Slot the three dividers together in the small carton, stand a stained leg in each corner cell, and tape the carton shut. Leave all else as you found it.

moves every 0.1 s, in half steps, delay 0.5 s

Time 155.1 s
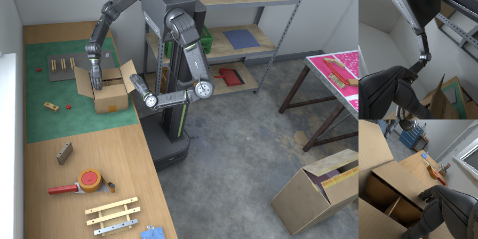C550 R417801560500600500524500403081t512493603i517589604m503590605r489590602l477588586e424735651 L475785551458558569538581455081t512511603i518411604m503410606r489410602l477412586e561740506

Rt501501499 L418456482492516497500
L410472479491516496500t500495502
Rt501501500 L407494477491516496500
L408514475491516496500t498495502
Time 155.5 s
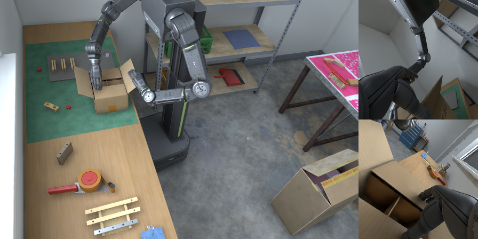C550 R417801560500600500524500403081t513493604i517589604m504589605r489590602l477588586e424735651 L467781557461560570537580452081t512514602i518411604m503410606r489410602l477412586e556742505

L417536477491518496500
L424552480489518495500t495496501
R500496507497502501500 L440564485488518497500t493497501
R498486513493504500500m499500500 L454568490489516498500t491498500
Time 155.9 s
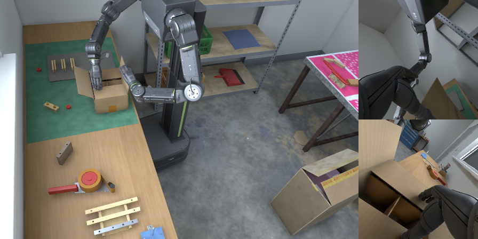C550 R417801560500600500524500403081t513493603i517589604m504590605r489590602l477588586e424735651 L454776554468563571534577446081t516512603i518411604m503410606r489410602l477412586e542744499

R493468524485510497500m499500500 L469560496491512499500t489500500
R488450535478514497500t500498500m500499500 L484546499t489502499
R483432546469520496500t499496500 L493530500496504499500t491504498
R477426555463522494500 Lt494505498
